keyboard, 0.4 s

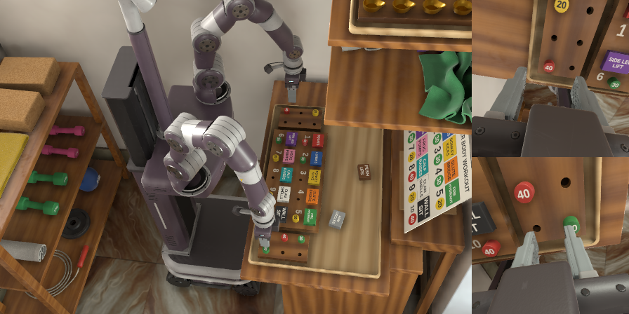R -66 1600 818, 0 100 1, -17 1 -99, 36. L 57 1525 1368, -1 100 -1, -17 -1 -99, 60. Base. Camera 2443, -8 81 58, 99 10 0

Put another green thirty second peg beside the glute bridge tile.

R> a2 f21 s21
